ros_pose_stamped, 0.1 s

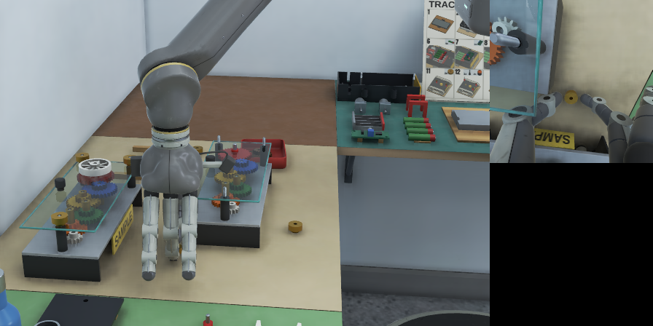R 649 395 26, 0 0 -100, -15 99 0, 32, tips 0 -28 176, 30 125 157, 0 27 178, -30 123 158. Base. Camera 400 1452 603, 11 -92 -37, -99 -13 1
pose: {position: {x: 0.6490, y: 0.3954, z: 0.0263}, orientation: {x: 0.076, y: -0.997, z: -0.001, w: 0.000}}
gripper: {position: 0.0319}
thumb: {thumb_x: 0.0000, thumb_y: -0.0285, thumb_z: 0.1757}
index: {index_x: 0.0303, index_y: 0.1248, index_z: 0.1569}
middle: {middle_x: 0.0000, middle_y: 0.0267, middle_z: 0.1781}
ring: {ring_x: -0.0303, ring_y: 0.1233, ring_z: 0.1583}
base: {forward: 0.0000, left: 0.0000, turn_left: 0.000}

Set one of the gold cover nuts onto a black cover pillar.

pose: {position: {x: 0.6491, y: 0.3957, z: 0.0243}, orientation: {x: 0.076, y: -0.997, z: -0.001, w: 0.000}}
gripper: {position: 0.0318}
thumb: {thumb_x: 0.0000, thumb_y: -0.0287, thumb_z: 0.1757}
index: {index_x: 0.0303, index_y: 0.1239, index_z: 0.1571}
middle: {middle_x: 0.0000, middle_y: 0.0268, middle_z: 0.1780}
ring: {ring_x: -0.0303, ring_y: 0.1250, ring_z: 0.1571}
base: {forward: 0.0002, left: 0.0000, turn_left: 0.000}
